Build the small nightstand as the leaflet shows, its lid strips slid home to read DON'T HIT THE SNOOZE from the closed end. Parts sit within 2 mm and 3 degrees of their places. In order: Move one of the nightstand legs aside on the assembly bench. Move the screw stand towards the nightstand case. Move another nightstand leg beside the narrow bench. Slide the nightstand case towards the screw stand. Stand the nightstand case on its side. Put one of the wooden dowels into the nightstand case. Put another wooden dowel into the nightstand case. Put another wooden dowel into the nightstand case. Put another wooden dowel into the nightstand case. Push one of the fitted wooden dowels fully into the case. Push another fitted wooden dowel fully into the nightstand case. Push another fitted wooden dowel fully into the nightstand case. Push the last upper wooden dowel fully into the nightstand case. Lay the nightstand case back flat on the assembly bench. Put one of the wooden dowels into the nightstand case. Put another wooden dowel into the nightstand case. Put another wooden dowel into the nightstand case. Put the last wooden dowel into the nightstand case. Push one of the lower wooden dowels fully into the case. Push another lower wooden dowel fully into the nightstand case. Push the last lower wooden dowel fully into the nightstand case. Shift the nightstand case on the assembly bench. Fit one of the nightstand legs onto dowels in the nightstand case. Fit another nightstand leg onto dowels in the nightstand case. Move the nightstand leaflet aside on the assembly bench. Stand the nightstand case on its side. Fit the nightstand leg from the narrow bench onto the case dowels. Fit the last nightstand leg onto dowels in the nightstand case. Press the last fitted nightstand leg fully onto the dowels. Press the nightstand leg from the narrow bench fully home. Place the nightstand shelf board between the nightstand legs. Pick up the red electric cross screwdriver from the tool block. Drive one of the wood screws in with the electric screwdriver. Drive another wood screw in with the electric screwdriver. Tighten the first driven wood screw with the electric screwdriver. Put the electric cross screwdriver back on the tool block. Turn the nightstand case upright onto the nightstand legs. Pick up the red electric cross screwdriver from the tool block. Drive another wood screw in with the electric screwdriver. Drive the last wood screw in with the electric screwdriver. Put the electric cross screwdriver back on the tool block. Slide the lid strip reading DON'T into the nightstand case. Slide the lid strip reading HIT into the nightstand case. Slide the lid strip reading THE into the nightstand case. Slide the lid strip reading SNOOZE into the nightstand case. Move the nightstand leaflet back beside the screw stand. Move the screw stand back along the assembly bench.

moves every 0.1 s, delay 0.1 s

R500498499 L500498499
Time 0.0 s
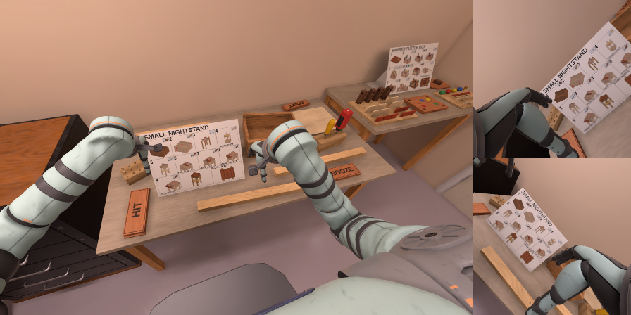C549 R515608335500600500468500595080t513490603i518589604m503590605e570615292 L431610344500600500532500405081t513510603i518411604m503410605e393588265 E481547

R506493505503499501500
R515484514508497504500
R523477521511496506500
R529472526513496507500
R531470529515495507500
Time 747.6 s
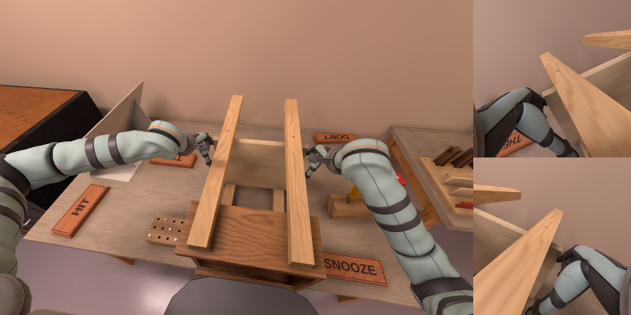C549 R548610336465593512531499595062t513490603i508592602m505537562e594609257 L478610348540592500496502400061t513510603i508409602m505464562e390568297 E508544

Ri519479506 Li521512504
Ri519478506 Li521512504
Ri519477506 Li521512504
Ri519476507 Li521512504
Ri519476506 Li521512504
Ri518475506 Li521512504
Ri518475506 Li521512504
Li521512504
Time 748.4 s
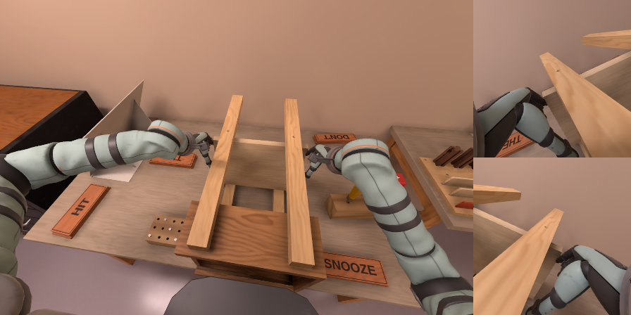C549 R549610336465593512531499595061t513490603i508590603m505537562e594609257 L478610348540592500497502400061t513510603i508409602m505464562e390568297 E508544

Ri518476506 Li521512504
Li521512504
Ri518475506 Li521512504
Li521512504
Li521512504
Li521512504
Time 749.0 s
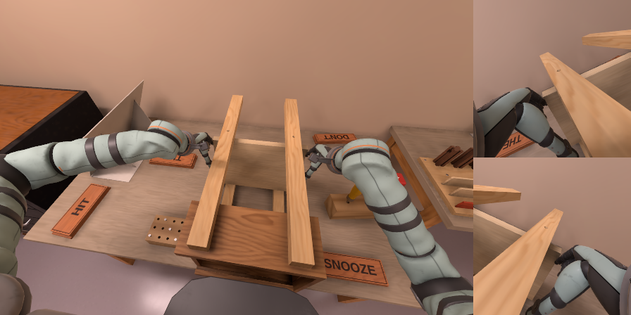C549 R549610336465593512531499595059t513490603i509586604m505537562e594609257 L478610349540592500497502400061t513510603i508409602m505464562e390568297 E508544

Ri518481504 Li521512504
R486501499499493502500 Li521512504
Ri518482504 Li521512504
Li521512504
R487501499 Li521512504
Ri518481504 Li521512504
Li521512504
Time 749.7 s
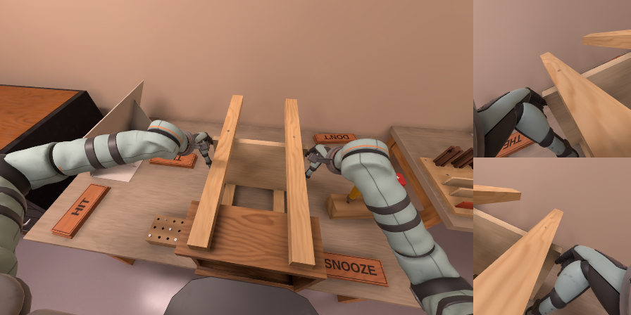C549 R548610336465593512531499595060t513490603i508588604m505537562e594609257 L478610349540592500497502400061t513510603i508409602m505464562e391568297 E508544

Ri519480505 Li521512504
Li521512504
Li521512504
Li521512504
Li521512504
Li521512504
Li521512504
Ri518479505 Li521512504
R489501499 L511502494i521512504
R493500499 L508502495i521512504
R497500499 L505501496i521512504
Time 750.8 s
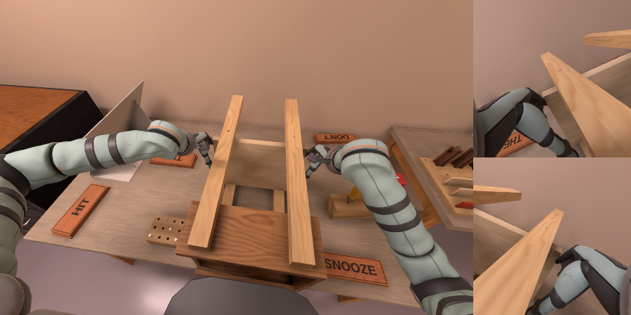C549 R548610335465593512531499595060t513490603i509588604m505537562e595609257 L478610348540592500497502400061t513510603i508409602m505464562e390568296 E508544

R500500499 L502500498
R501500498i516483503 L501500498i519511503
R502500498i514486503 L500500498499506500500i517509502
R503500497i512489502 L500499497i515506501
Ri511494501 Li513503500
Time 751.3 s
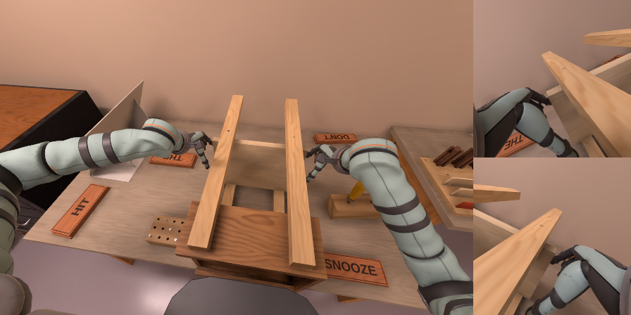C550 R552610335464593511528500596055t513490603i518579607m505537562e597609255 L475610349540592499494501400058t513510603i518415606m505464562e388567295 E508544

R497499498i508498500 Li510500499
Ri507502499 Li509498498
Ri506505499 Li508496498
Ri506507498 Li507496498
Ri505508498 Li506496498
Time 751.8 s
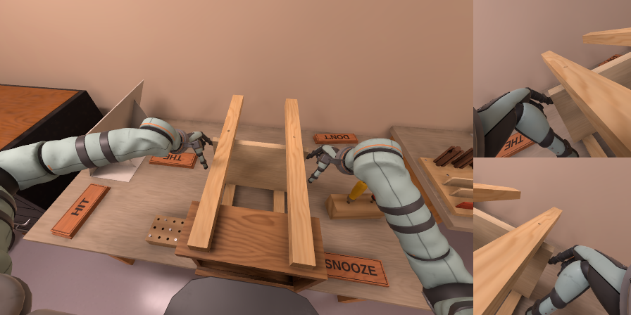C550 R553610335464593510527500596055t513489603i521578608m505537562e598608254 L475610349540592498493501400059t513510603i521415605m505464562e388566294 E508544

Ri504508498 L505498497i505496498
Ri504507498 Li505496498
Ri503506498 Li504496498
Ri502504498
Ri501502499 Li503497498
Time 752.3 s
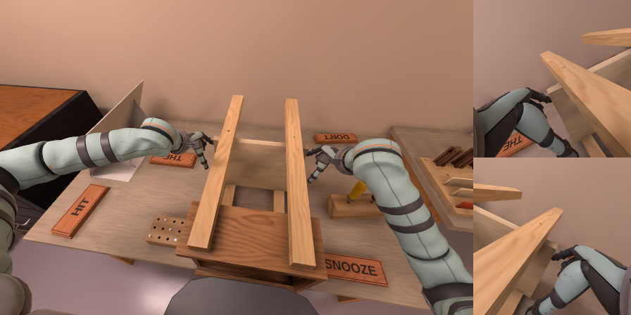C550 R552610334463592509526501597061t513490603i519590604m505537562e598608254 L475611348540592497492500400061t513510603i519410604m505464562e388566294 E508544

Li502497498
Ri501502499 Li501497498
R499498499i501502499 Li501497498
Ri500502499 Li501497498
Ri500503499 Li501497498
Ri499503498 Li500497498
